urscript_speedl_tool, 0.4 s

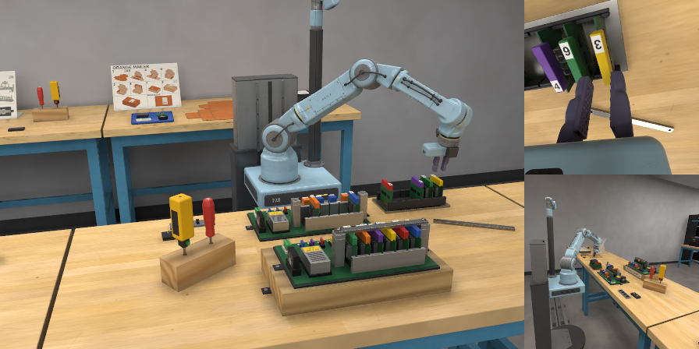R 590 559 1627, -5 98 20, 98 1 20, 20. Base. Camera 686, -1 33 94, 100 2 0

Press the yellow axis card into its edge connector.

speedl(in_tool([0.001, -0.002, 0.082, 0.00, 0.04, 0.00]), a=5)
rq_move(185)
set_base([0.000, 0.000, 0.000])
